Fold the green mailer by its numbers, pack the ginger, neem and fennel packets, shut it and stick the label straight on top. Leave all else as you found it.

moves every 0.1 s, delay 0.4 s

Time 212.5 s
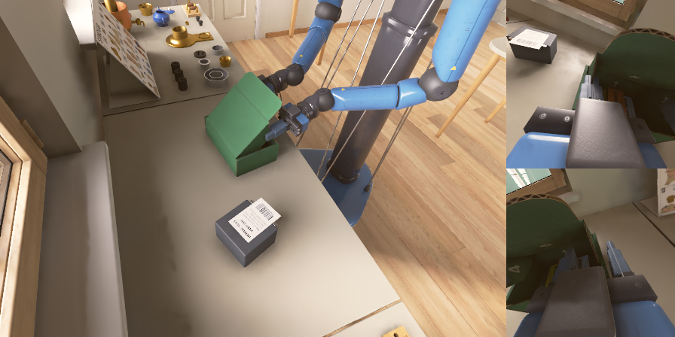C550 R493648451413521456457510590065e578607543 L518648409420521444441490580002e639608428

R528492517 L500500500
R517486529503501501500
R498482537507503503500
R486479532513506504500
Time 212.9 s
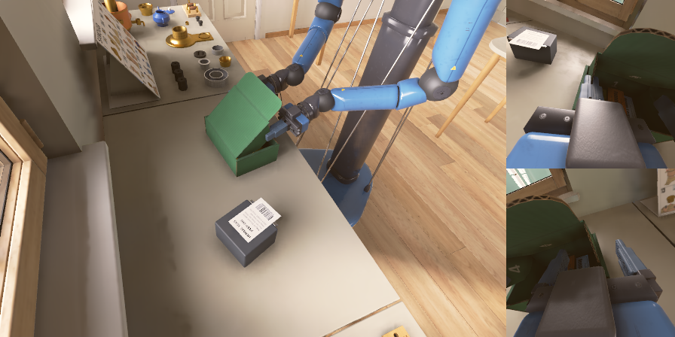C550 R493648451413521456457510590090e579607543 L518648409420521444442490581002e639608428

R480478522519508505500
R480480516523507504500
R483484513524506502500
R487486511524504499500
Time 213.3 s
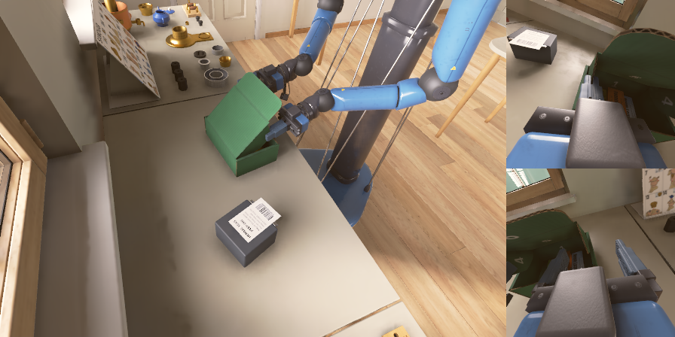C550 R499643463411522459459505591090e583603555 L518648409420521444441490580002e639608428

R490489510524502497500
R493491508524499495500
R496492505524496493500
R499492503524493492500
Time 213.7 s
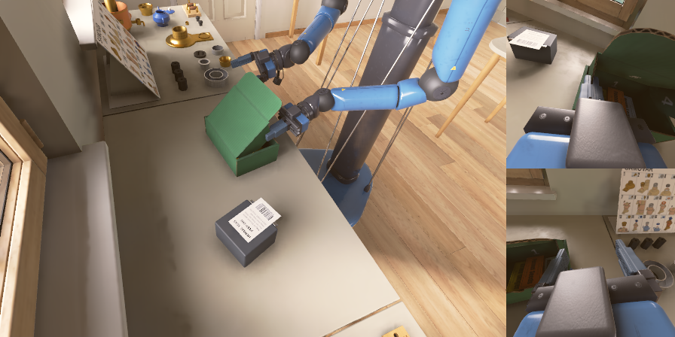C550 R491634471407528476469473591090e586603553 L518648409420521444441490580002e639608428

R502493501524490492500
R504493499523487491500
R506493497522484491500
R509492494521480491500
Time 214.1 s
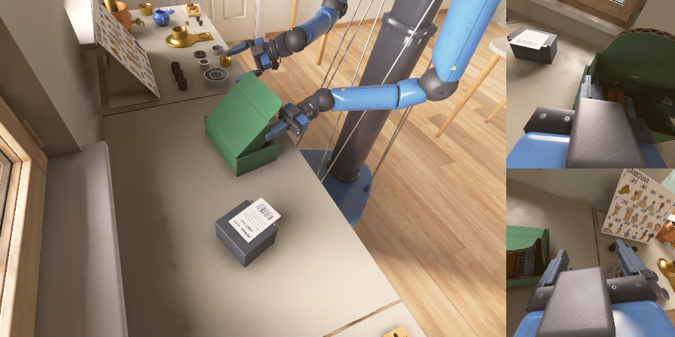C550 R488630475410542488464445575090e585605549 L518648409420521444441490580002e639608428

R511491491520478492500
R512489488519475493500
R514487486518472493500
R515484481517469494500
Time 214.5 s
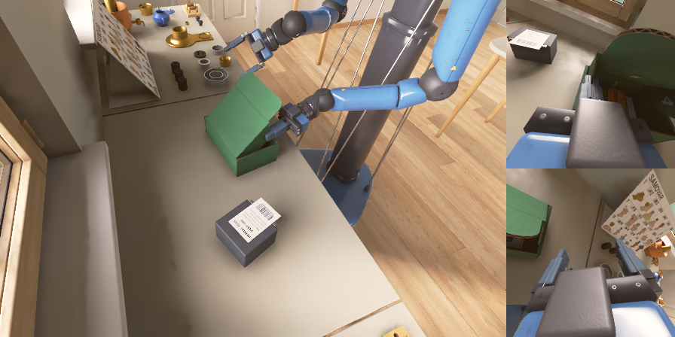C550 R490627474419557488444430544090e584606545 L518648409420521444441490580002e639608428

R514482474515469495500
R510479465512476494500
R506478456509484493500
R504482450507492493500
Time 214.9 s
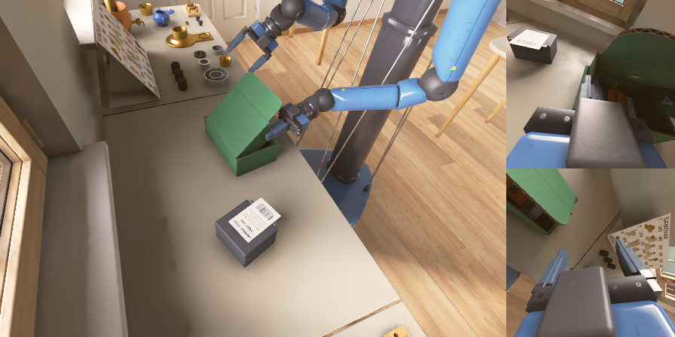C550 R496622469433571479427431499090e582607541 L518648409420521444441490580002e639608428

R505489449505498493500
R508497448503500495500
R510504452501500497500
R508504472
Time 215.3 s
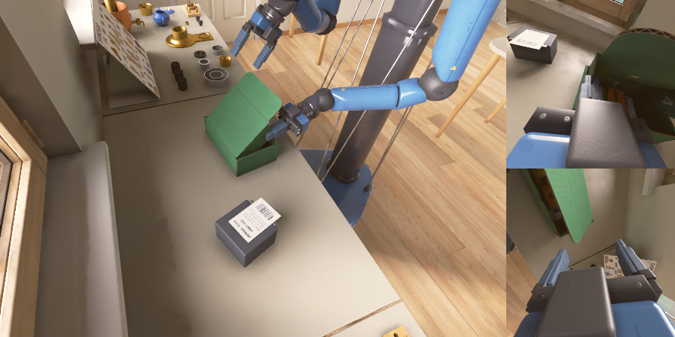C550 R500613454450581471429442460090e569609525 L518648409420521444441490580002e639608428

R503502491
hold
hold
hold
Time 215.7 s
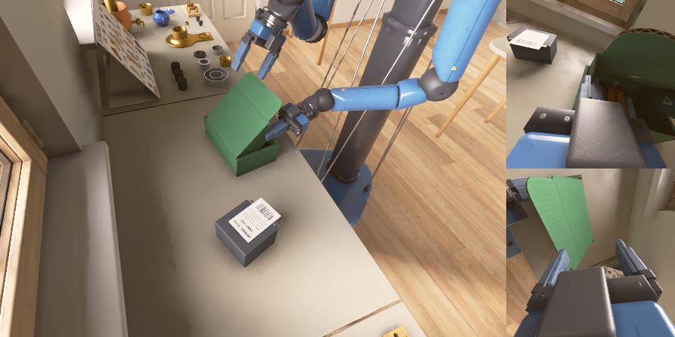C550 R503611432457587475426450455090e559607505 L518648409420521444441490580002e639608428

hold
R499510501
R499520502
R503522504
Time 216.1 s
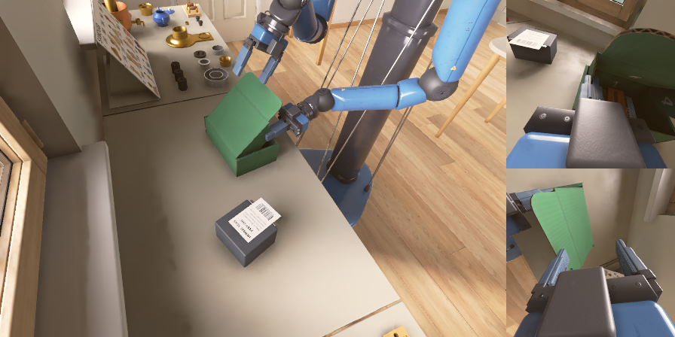C550 R504612430457587474426450456090e559606503 L518648409420521444441490580002e639608428

R507519505
R508520504
R506523503
R502524501
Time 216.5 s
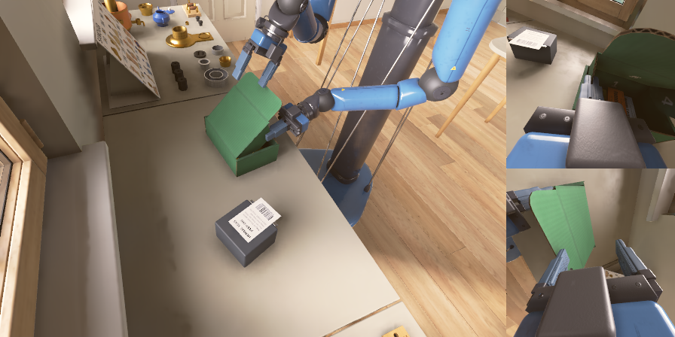C550 R504616430457587474426450456090e560607506 L518648409420521444441490580002e639608428

R498523499
R498514499
hold
hold
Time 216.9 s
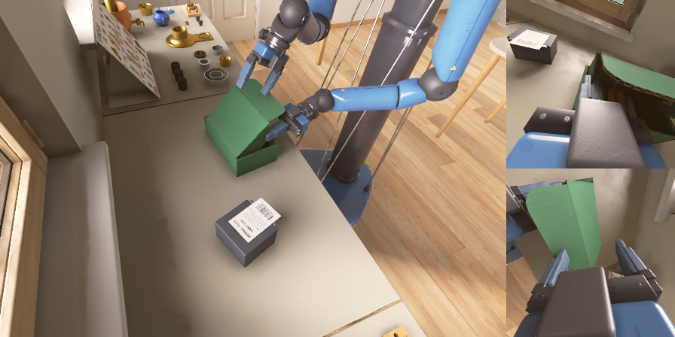C550 R507625432457587474426450456090e563608512 L518649409420520444441490580002e639608428

hold
L500500500501500499540
L500500500501500499540
R500502500 L500500500500500500540
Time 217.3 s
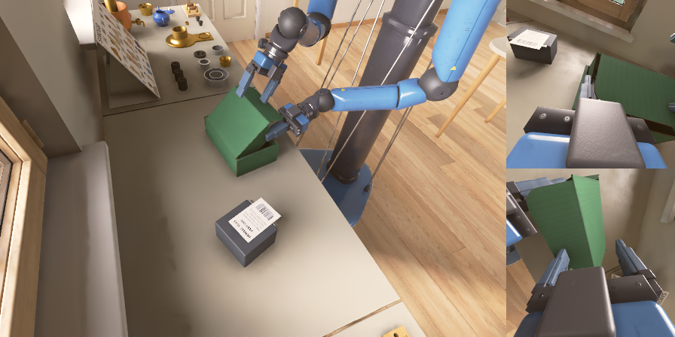C550 R506630432457587474426450456090e564609514 L518648408420520444441490580002e639608428

L500500500500500500540
L500500500501500499540
L500500500501500499540
L500500500500500500540
L500500500500500500533
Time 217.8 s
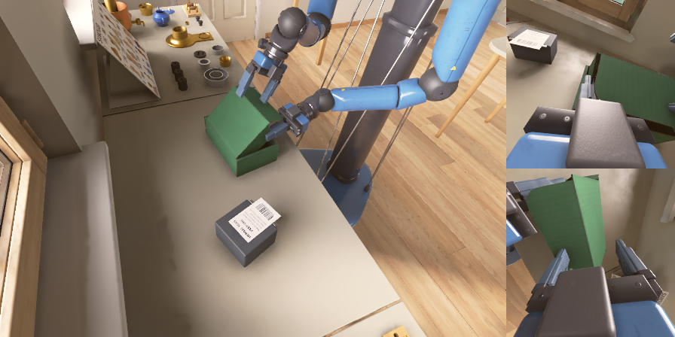C550 R506630432457587474426450456090e564609514 L518649408420520444441490580002e639608428

hold
hold
L508498506
L522494516
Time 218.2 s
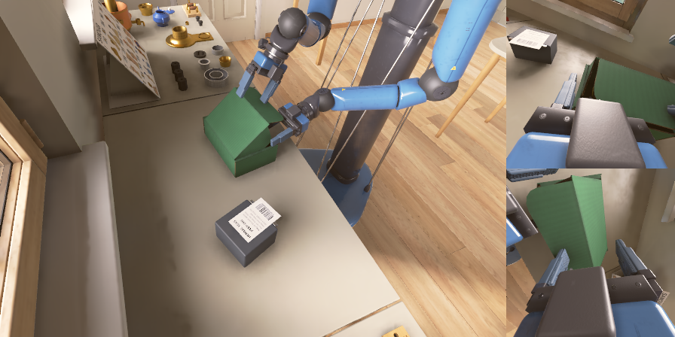C550 R506631432457587474426450456090e564609514 L518648409420521444441490580058e639608428

L532492510
L534492487
L532493468498498498500
L530495458496496493500
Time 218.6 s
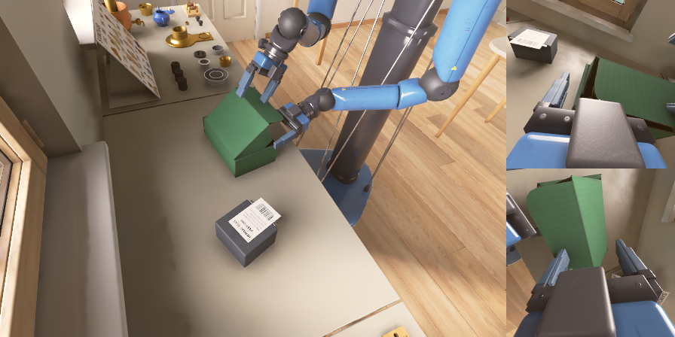C550 R506631432457587474425450456090e564609514 L519648410420521444441490580076e640608427

L525499459495494487500
L518503466494493482500
L511507474494495479500
L507509480495497478500
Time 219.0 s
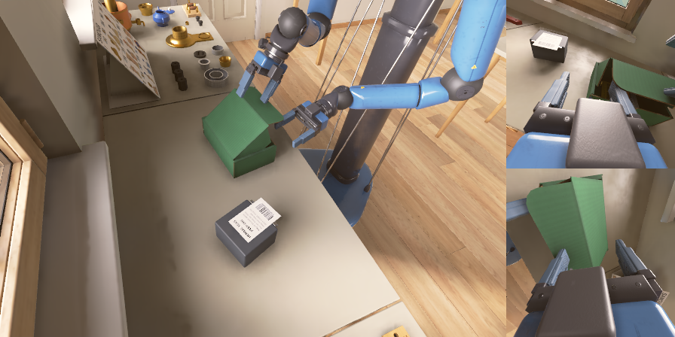C550 R507630431457587474425450456090e564609514 L534645406421522443440492580076e653604425

L505509484496500477500
L504509489498503477500
L503509493500505478500
L501509497501508479500
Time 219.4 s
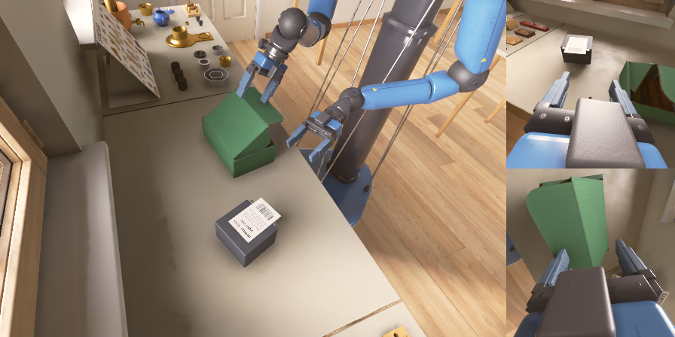C550 R506631432457587474426450456090e564609514 L542646390433535435435514574076e658602433

L498507501502512480500
L496506504502515482500
L493504506502518484500
L491501508503520486500
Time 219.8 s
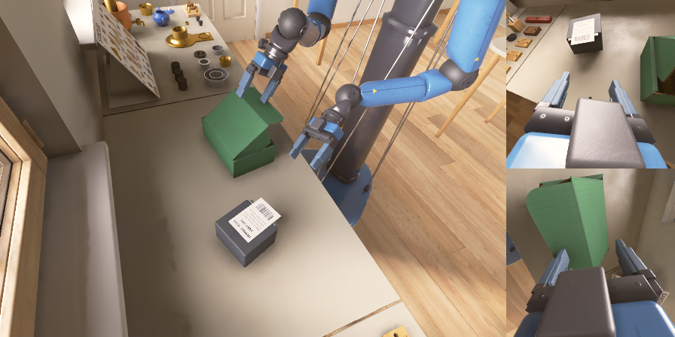C550 R506631432457587474426450456090e564609514 L544650385446553435446537576076e653604436

L489500510503523487500
L486499511503525489500
L483499513503527490500
L480499514503530491500
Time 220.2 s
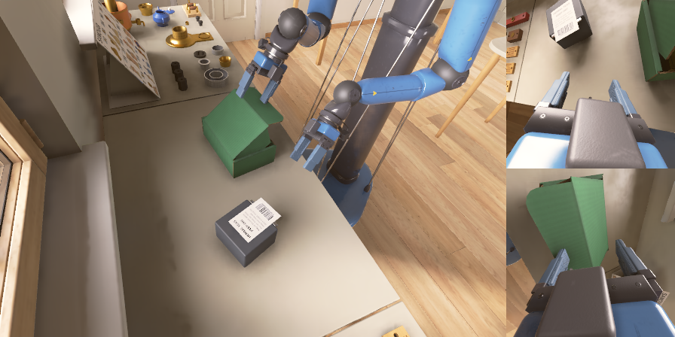C550 R506631432457587474426450456090e564609514 L542653386450569448476546585076e649605438

L478502513505532490500
L476504512508532489500
L477504510511530487500
L480503507513528484500
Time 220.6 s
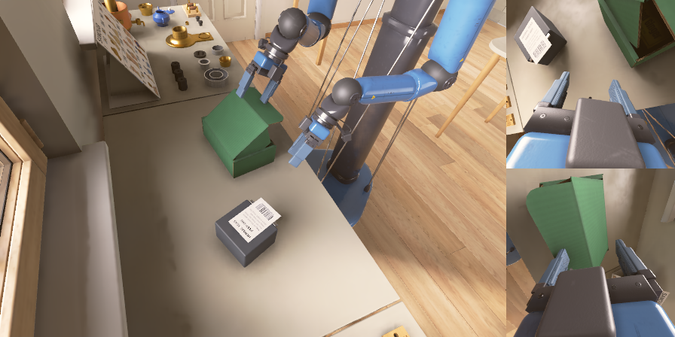C550 R506631432457587474426450456090e564609514 L536652391448580471517543589076e641607438

L480503508514525484500
L479506511512521487500
L483509511508514491500
L492510507504506496500
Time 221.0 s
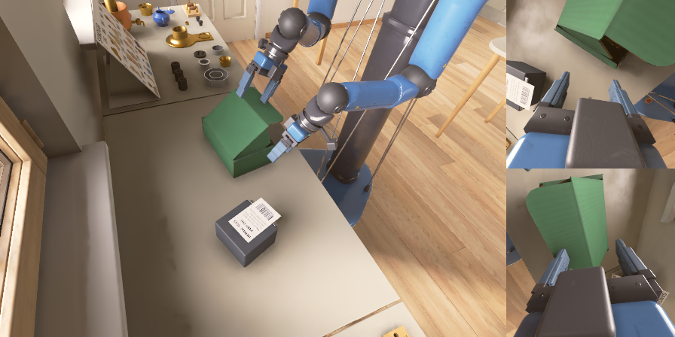C550 R506631432457587474426450456090e564609514 L527654397456590505562527574076e623609431

L498510503
L500509501
L501508500
hold
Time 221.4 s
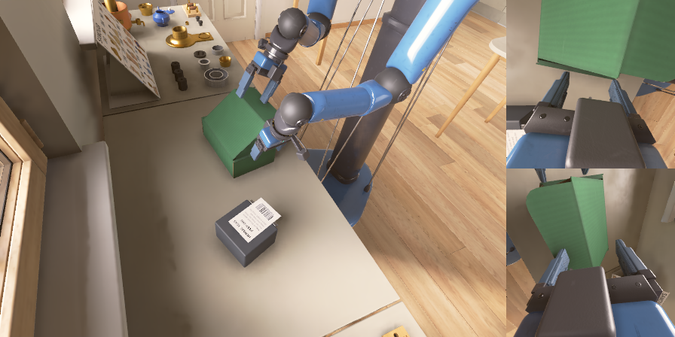C550 R506631431457587474425450456090e564609514 L518657401480593531585501553076e601606419

hold
hold
R497502499
R496504498
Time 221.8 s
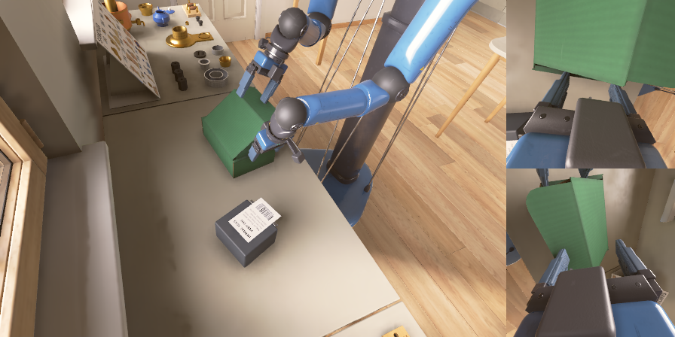C550 R507630432457586474426450456090e564609514 L517659401480592533586500552076e599605419

R494505497
R494505496
R493504496
R493504496
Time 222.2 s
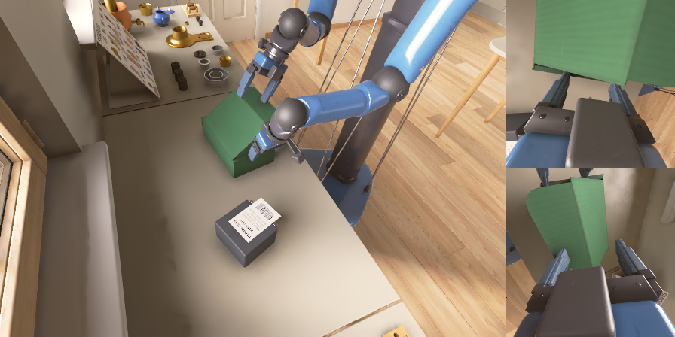C550 R506631432457587474426450456090e564609514 L517659401480592533586500552076e599605419

R494503497
hold
hold
R496504498
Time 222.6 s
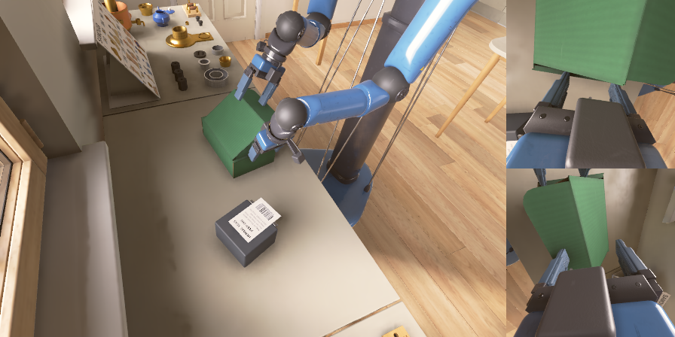C550 R505633431458587474425451455090e563609513 L517659401480592533586500552076e599605419

R496508498
R495509497
R493509496
R492507496
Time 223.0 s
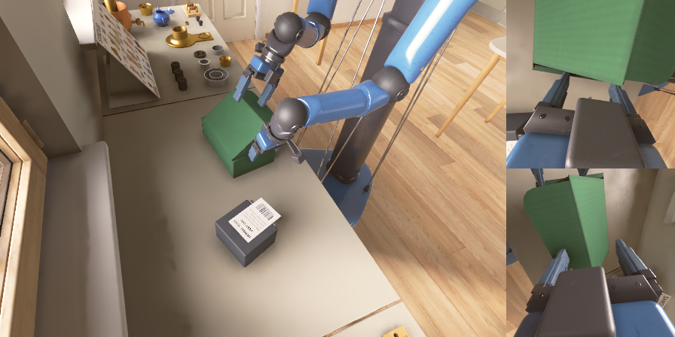C550 R504633430458587475425451455090e563608512 L517659401480592533586500552076e599605419

R491506495
R491506495
R491505495
R493503496
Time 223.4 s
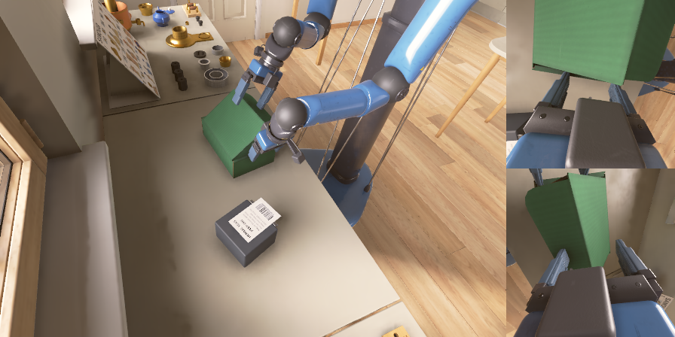C550 R503636430458587475425451455090e563608513 L517659401480592533586500552076e599605419

hold
hold
hold
R501504501500500501460
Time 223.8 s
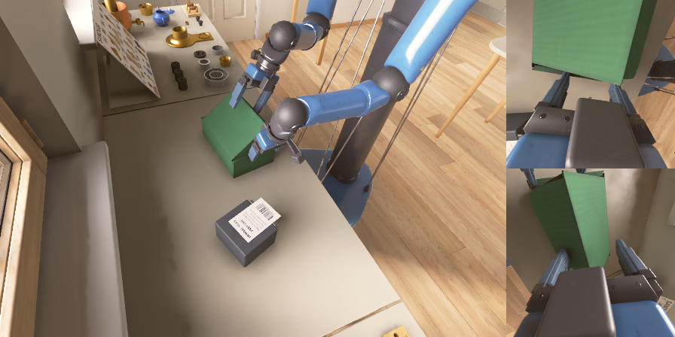C550 R501638429458587475425451455090e562608511 L517659401480592533586500552076e599606419

R504506503
R505509504
R503510503
R500510501
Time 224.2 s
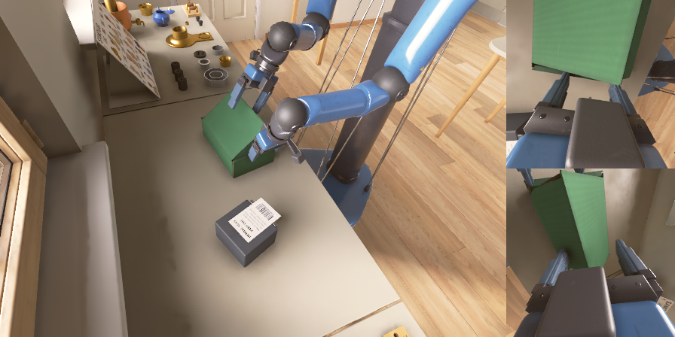C550 R501638428458587474425450455090e562608511 L517659401480592533586500552076e599606419

R498509499
R497510499
R497511499
hold
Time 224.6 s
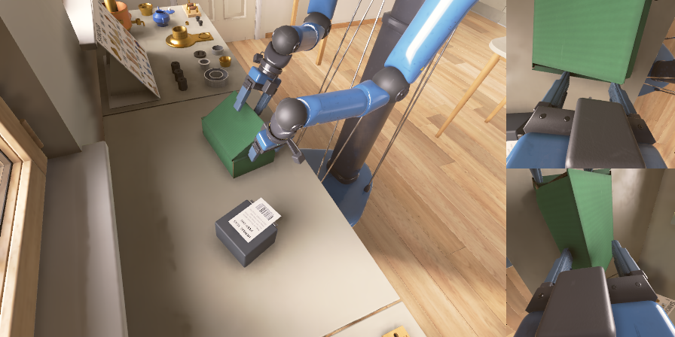C550 R503642430458587474426450455069e564609514 L517659401480592533586500552076e599606419

R497503499
hold
hold
R498506499500500500509
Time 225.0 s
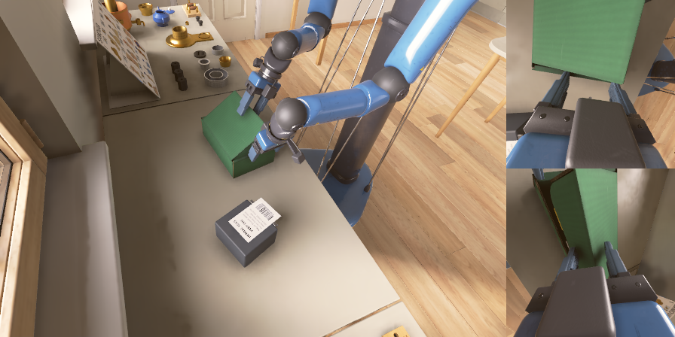C550 R503646430458587475426451455051e564609515 L517659401480592533586500552076e599606419

R499512499
R500515500
R502514501
R505511503
R508511505
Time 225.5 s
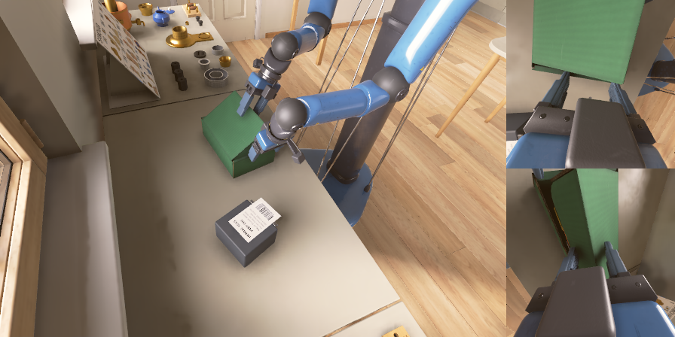C550 R503646430458587475426451455051e564609515 L517659401480592533586500552076e599606419

R508514505
R507519505
R505520503
R503519502
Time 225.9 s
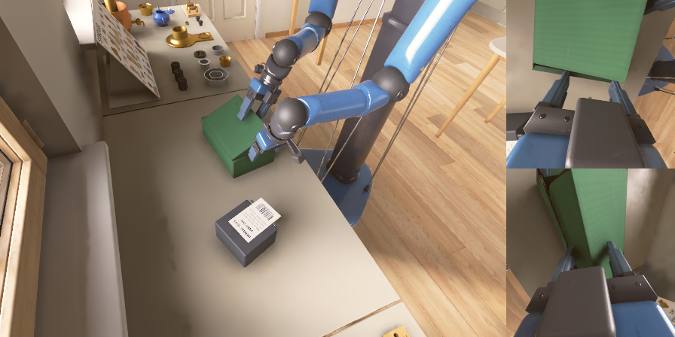C550 R505651431457587474426450455060e565609517 L517659401480592533586500552076e599606419

R501516501
R500513500
R499508500
R500505500
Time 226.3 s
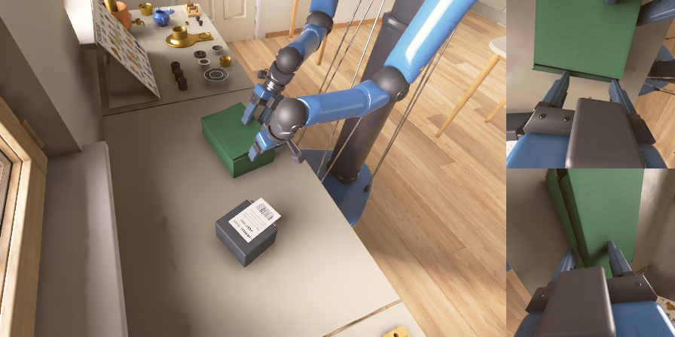C550 R508658433457587474426450455060e567609520 L517659401480592533586500552076e599606419

hold
hold
R502485501501500499460 L499489498498501503460
R503467503501500498460 L497473494498501509460
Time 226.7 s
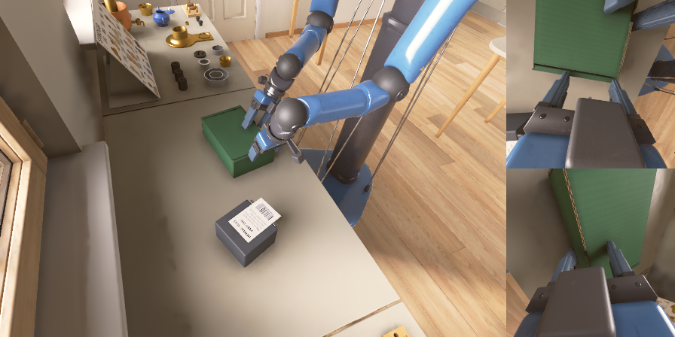C550 R508662433456586474426449456060e567609521 L517659401480592533586500552076e599605419

R495464504503500495460 L492478487497502519460
R485475506506501491500 L491494480494503528460
R471491506508501488460 L493501473491500531474
R461503506509501486463 L496501467488497531500
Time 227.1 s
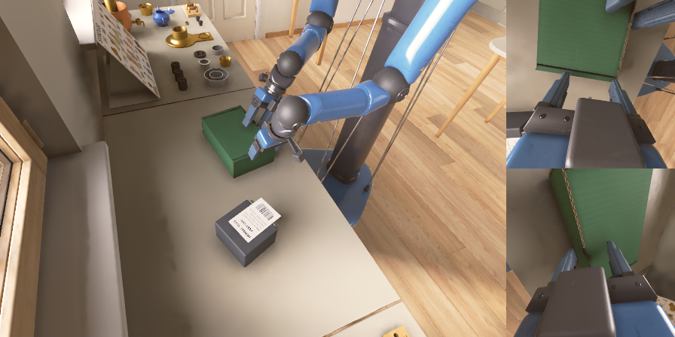C550 R509658433457586474426450455060e567609521 L517655401477592532586504551076e600606419

R458505508507500484500 L501499462484494529500
R458501511505499484500 L507496458482490526500
R460496515503499485500 L517493456480487522500
R464492516501499486500 L525491455478484519500
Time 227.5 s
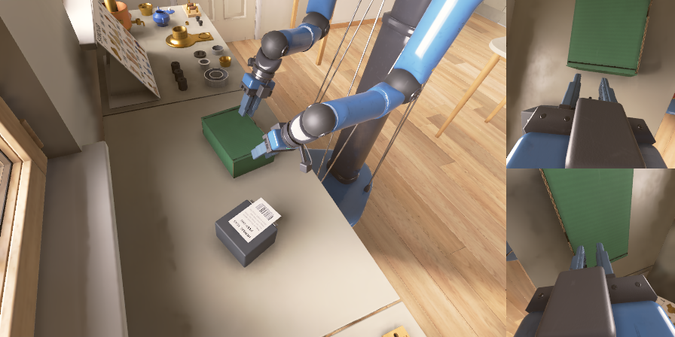C550 R500650436470594483419466452015e562609514 L514652391443578525578542547036e610608422

R478494511500499492500 L532491456478482514500
L535493460481482510500
L523496475489489505500
L509499491496496501500
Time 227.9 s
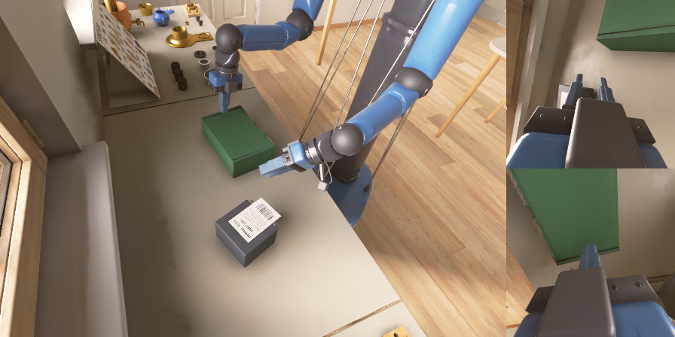C550 R482650441494599489414489450000e546604502 L518650373416555495549578539030e622609430

hold
hold
hold
hold
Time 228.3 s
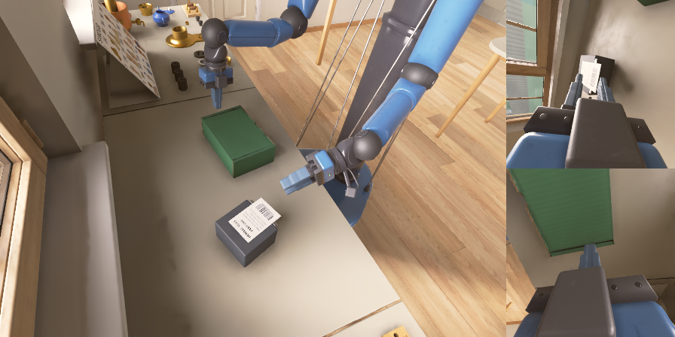C550 R478649443499599488414493449000e540601500 L529647359414540469532590529030e629609438

hold
L509511486499492498500
L518521471498483494500
L523521464496480494500
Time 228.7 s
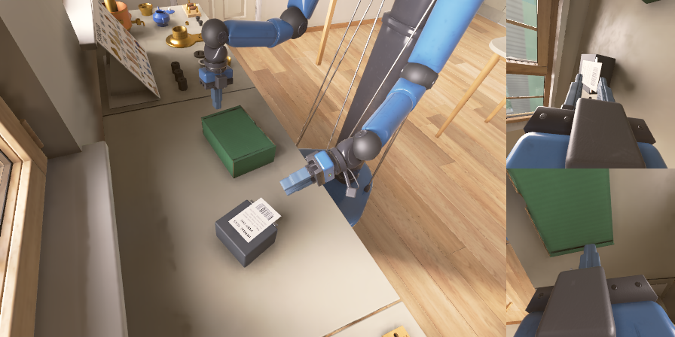C550 R478649443498599489414493449000e540602500 L529647359414540468532590528030e629609439

L523516463494480496500
L521509466492482499500
L518502471489485501500
L512497478488489503500
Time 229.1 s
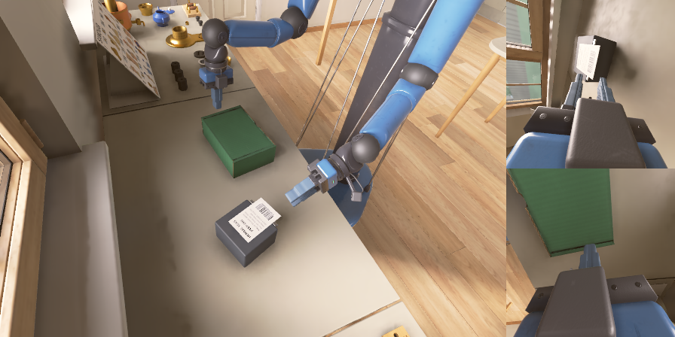C550 R478649443498599489414493449000e540602500 L534653351423544454532589532030e629609438

L506493485488494505500
L501491490489497506500
L497493497491501506500
Re499499500 L494495503494504504500e498500498
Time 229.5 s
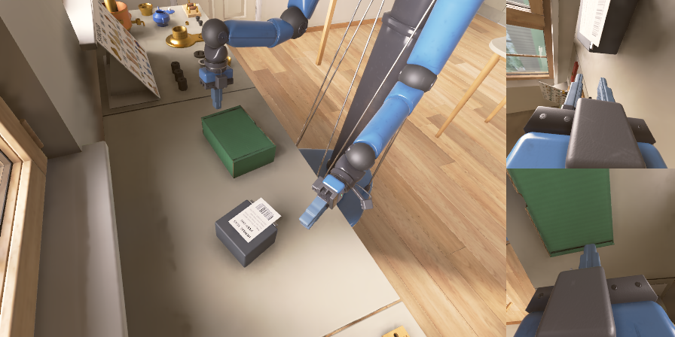C550 R478649443498599489414493449000e540602500 L542656337437536431525593526030e627609436

R500499500 L493496505496506504500
R500499500500500500500 L492496506496506504500
L490500511496508504500
L480500521496514506500
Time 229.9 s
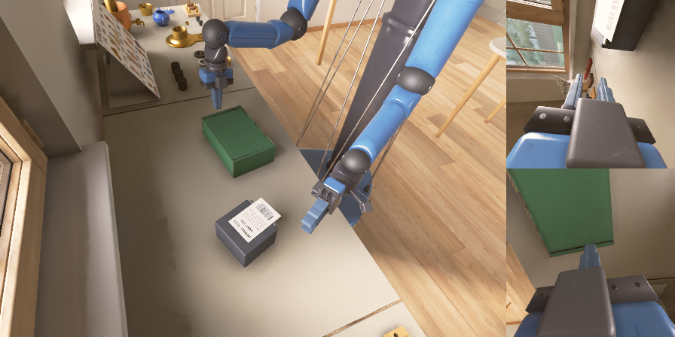C550 R478649443498599489414493449000e540603500 L541654335437520425517598513030e626611435

L474506530498519506500
L474511534501521504500
L476513531503519503500
L478513520502515502500
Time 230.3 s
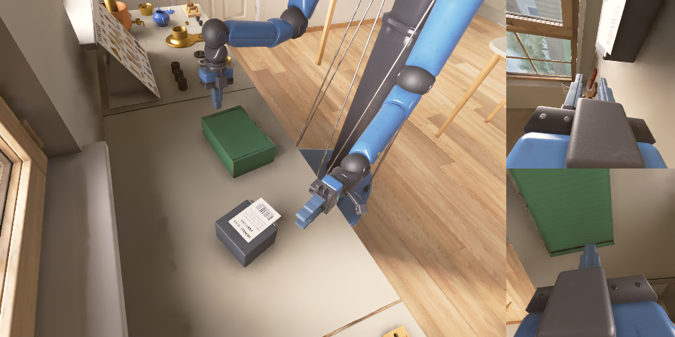C550 R478649443498599489414493449000e540601500 L537652339427511432511599505030e625609434

L479509506501510502500
L482504494500505502500
L487501490
hold
